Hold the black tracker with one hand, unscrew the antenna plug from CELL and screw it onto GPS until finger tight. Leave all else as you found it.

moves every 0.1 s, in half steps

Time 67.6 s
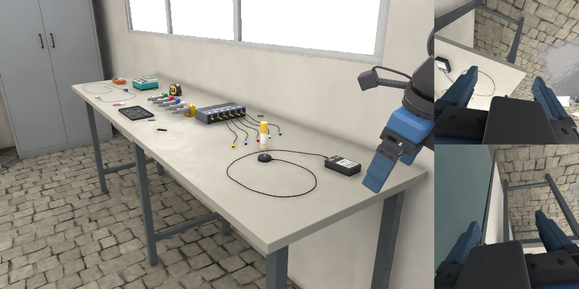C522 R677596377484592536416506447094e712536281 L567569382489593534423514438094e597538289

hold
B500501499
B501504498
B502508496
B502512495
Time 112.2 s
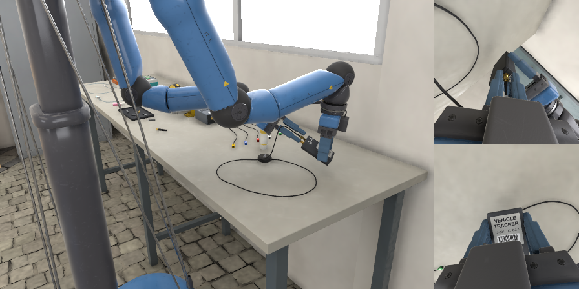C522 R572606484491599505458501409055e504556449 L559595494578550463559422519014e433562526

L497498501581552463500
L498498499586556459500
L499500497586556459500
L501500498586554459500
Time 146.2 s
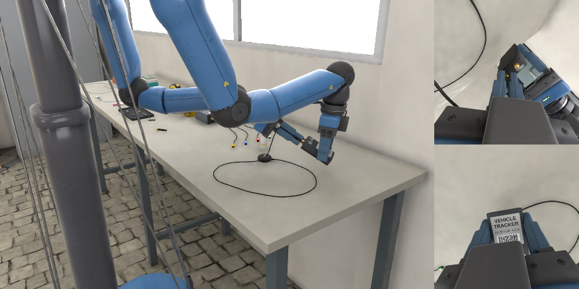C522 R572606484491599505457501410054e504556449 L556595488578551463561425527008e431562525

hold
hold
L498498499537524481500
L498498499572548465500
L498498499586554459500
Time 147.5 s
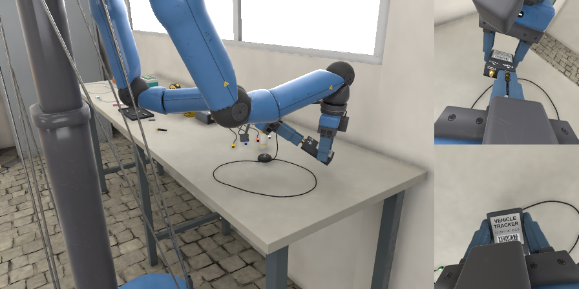C522 R572606484491599505457501410054e504556449 L556595488579550463456503410007e431562525

L498498499587556460500
L498498499586556459500
L498500499586556459500
L498500499586554459500
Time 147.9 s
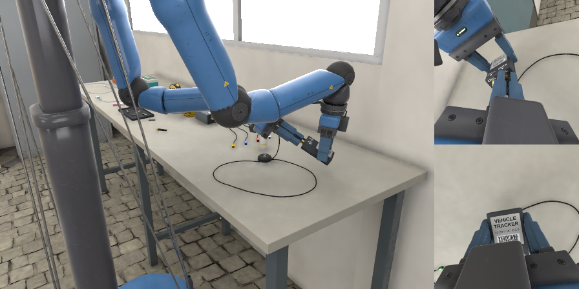C522 R572606484491599505457501410054e504556449 L556595488578550463438566458007e431562525

L498498499587554460500
L498498499587556460500
L500498500586556459500
L500500500586556459500
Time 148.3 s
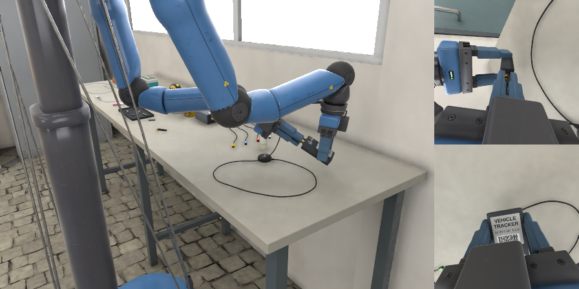C522 R572606484491599505457501410054e504556449 L556595488578550463456586524007e431562525

L498498499581552463500
L498498499550532476500
hold
hold
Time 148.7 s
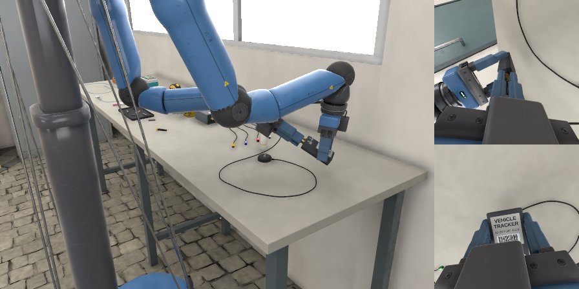C522 R572606484491599505457501410054e504556449 L556595488578550463482575564007e431562525

L498498499500500500500
L498498499500500500510
L498498499500500500507
hold
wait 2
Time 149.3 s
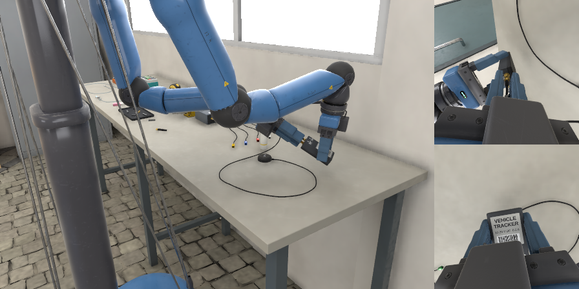C522 R572606484491599505457501410054e504556449 L556595488578550463482575564014e432562525

hold
L497500501494496501500
L497500501464478517500
L498500499431456533500
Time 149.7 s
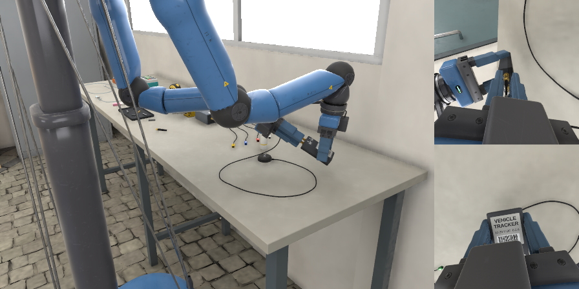C522 R572606484491599505457501409054e504556449 L556595488578550463474580553014e431562525

L498498499418446539500
L498498499415444539500
L498498499413444540500
L498500499413446540500
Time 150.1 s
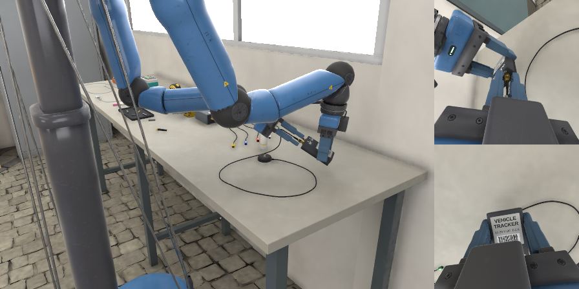C522 R572606484491599505457501409054e504556449 L556595488578550463439574471014e431562525

L498500499414446541500
L498498499414444541500
L498498499414444541500
L498500499413446540500
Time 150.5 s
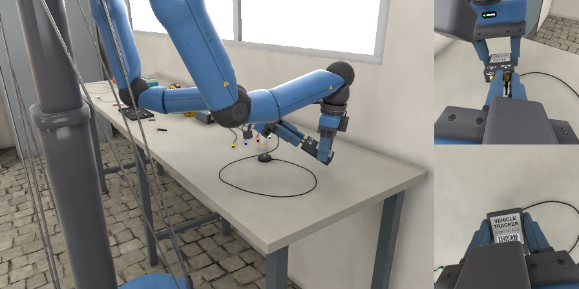C522 R572606484491599505458501409054e504556449 L556595488578550463446525419014e431562525

L498500499413444540500
L497498501414444541500
L497498498414446541500
L498500499414446541500
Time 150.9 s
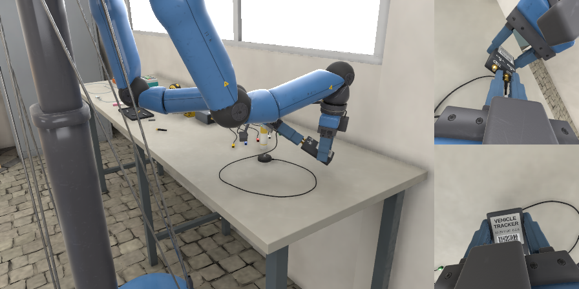C522 R572606484491599505458501409054e504556449 L556595488578550463494447415014e431562525

L498498499415444539500
L498498499415444539500
L498500499413444540500
L497500501413444540500
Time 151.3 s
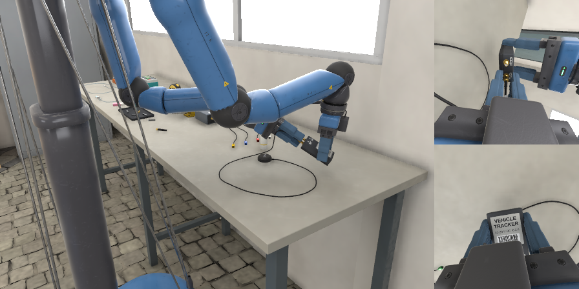C522 R572606484491599505458501409054e504556449 L556595488578550463542414472014e432562525

L497498501414446541500
L498498499419450537500
L498498499451468522500
L498498499483488508500
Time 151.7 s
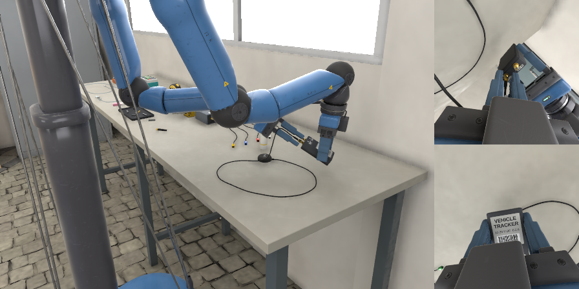C522 R572606484491599505458501409054e504556449 L556595488578550463561425526014e431562525

hold
L498498499500500500486
hold
hold
L498500499
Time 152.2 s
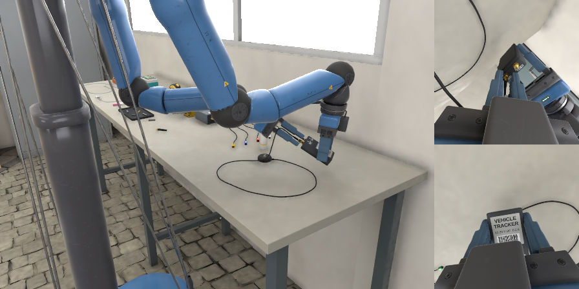C522 R572606484491599505458501409054e504556449 L556595488578550463561425526014e432562525

hold
L498498499
hold
hold
L498498499537524481500
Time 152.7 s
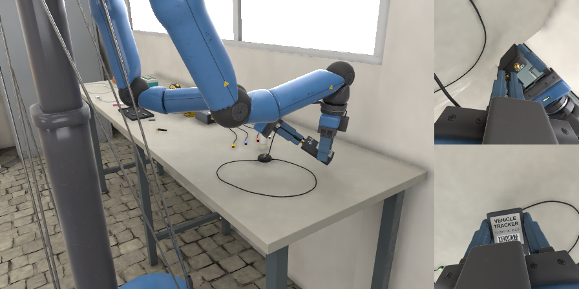C522 R572606484491599505457501410054e504556449 L556595488578550463561425526007e431562525

L498498499572546465500
L498498499585554461500
L498498499587556460500
L498498499586556459500
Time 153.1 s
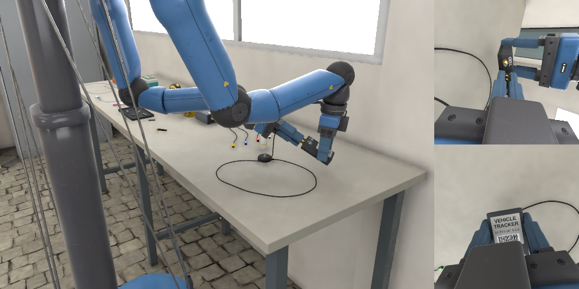C522 R572606484491599505457501410054e504556449 L556595488578550463534416457007e431562525

L498498499586556459500
L498500499586556459500
L498500499586554459500
L498498499586554459500
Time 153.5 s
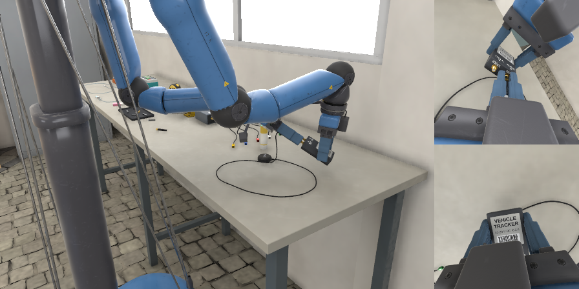C522 R572606484491599505457501410054e504556449 L556595488579550463478467408007e431562525

L498498499587556460500
L498498499587556460500
L498498499586556459500
L498500499586554459500
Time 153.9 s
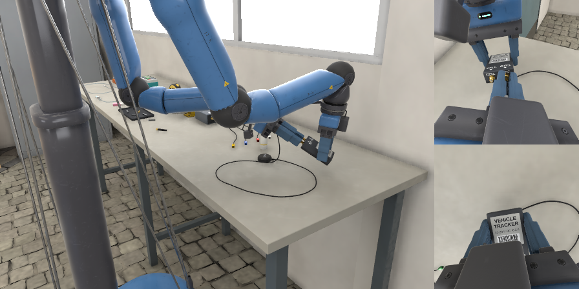C522 R572606484491599505457501410054e504556449 L556595488578550463442538428007e431562525

L498500499586554459500
L498500499586556459500
L498498499587556460500
L498498499587556460500
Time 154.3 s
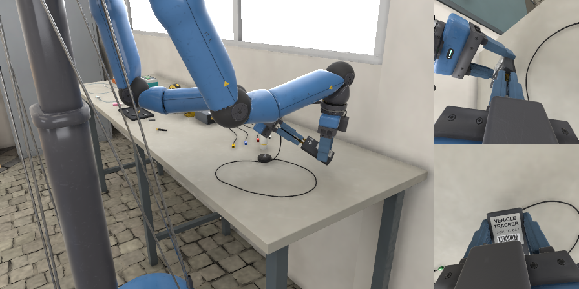C522 R572606484491599505457501410054e504556449 L556595488578550463444583496007e431562525

L498498499586556459500
L500498500586556459500
L500498500579550462500
L498498499550532476500
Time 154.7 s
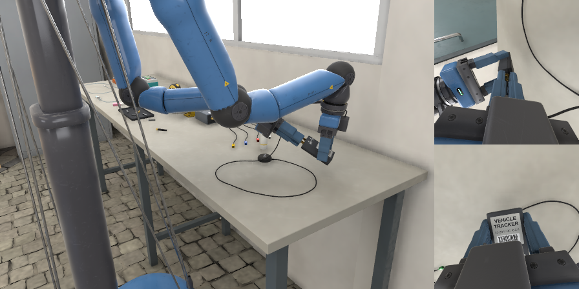C522 R572606484491599505457501410054e504556449 L556595488578550463480577561007e432562525

hold
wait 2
L498498499500500500510
L498498499501500498507
hold
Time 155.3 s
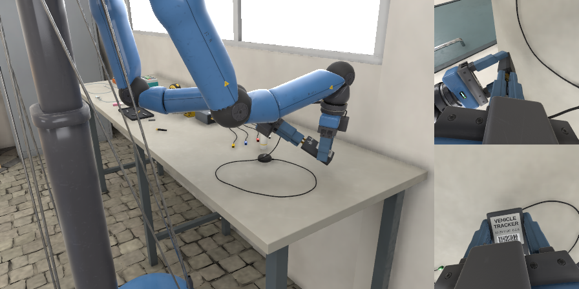C522 R572606484491599505457501410054e504556449 L556595488578550463482575564007e431562525

hold
hold
hold
L498500499479488510500
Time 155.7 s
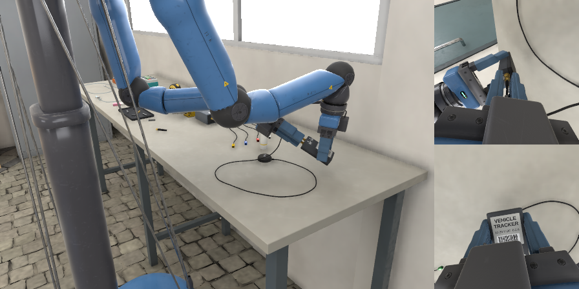C522 R572606484491599505458501409054e504556449 L556595488578550463482575564014e431562525

L498500499444466525500
L498500499422450536500
L497500501414446541500
L498498499414444541500
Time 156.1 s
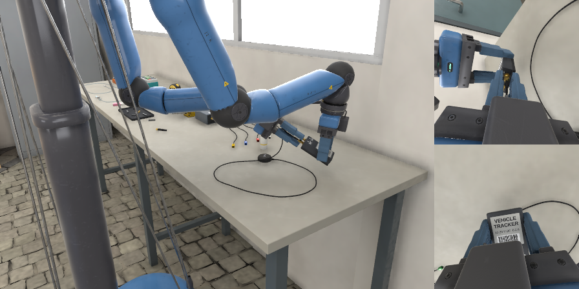C522 R572606484491599505458501409054e504556449 L556595488578550463446584499014e432562525

L498498499414444541500
L498498499414446541500
L498500499414446541500
L498500499414444541500
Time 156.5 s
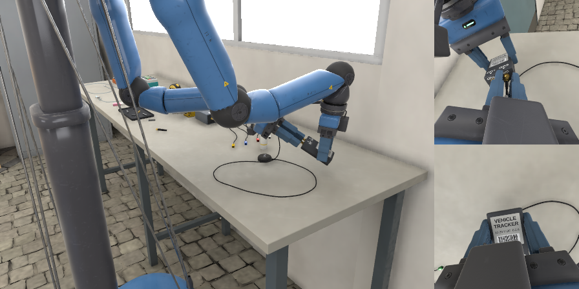C522 R572606484491599505458501409054e504556449 L556595488578550463441541431014e432562525

L498498499415444539500
L498498499414444538500
L498498499413444540500
L498500499414446541500
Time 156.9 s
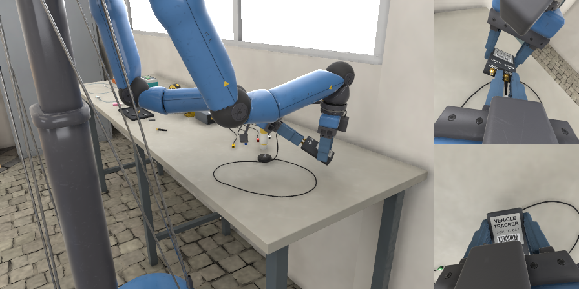C522 R572606484491599505458501409054e504556449 L556595488578550463475471408014e432562525

L498498499414446541500
L497498501413444540500
L497498501413444540500
L498500499414446541500
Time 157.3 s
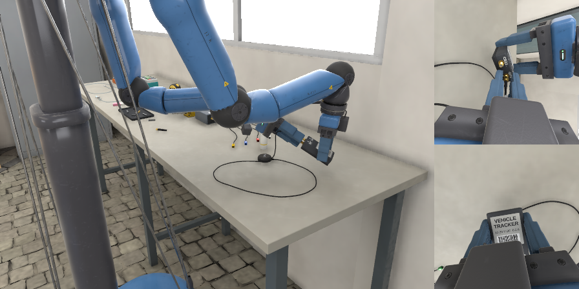C522 R572606484491599505458501409054e504556449 L556595488578550463526420446014e431562525

L498498499414446541500
L498498499414444541500
L498500499414444541500
L498498499434458530500
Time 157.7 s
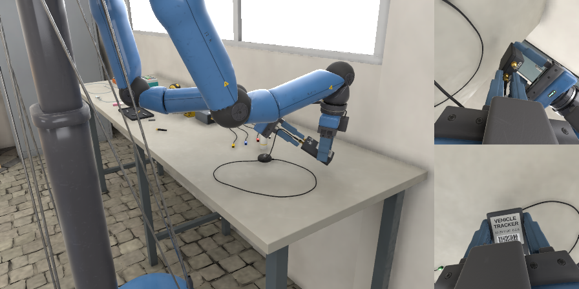C522 R572606484491599505458501409054e504556449 L556595488578551463558419510014e432562525

L498498499469480513500
L498498499493494503500
L497500498
L498500499500500500486
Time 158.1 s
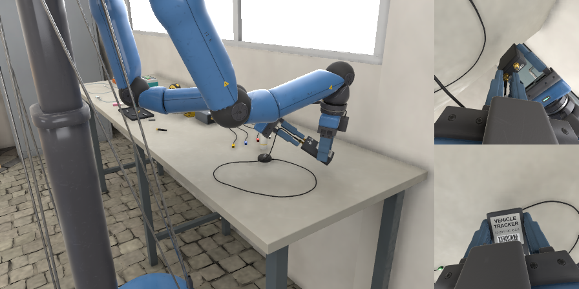C522 R572606484491599505458501409054e504556449 L556595488578550463561425526014e432562525

hold
L498498499
hold
hold
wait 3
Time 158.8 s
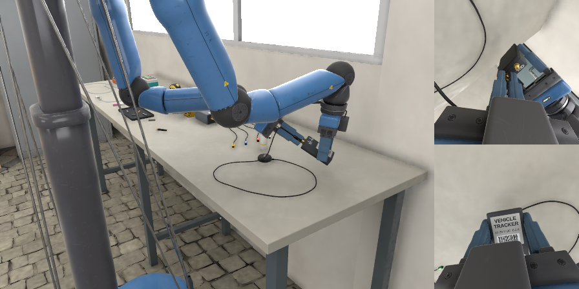C522 R572606484491599505458501409054e504556449 L556595488578551463561425526007e432562525

L498498499536524483500
L498498499571546466500
L498498499582552461500
L498498499582552461500
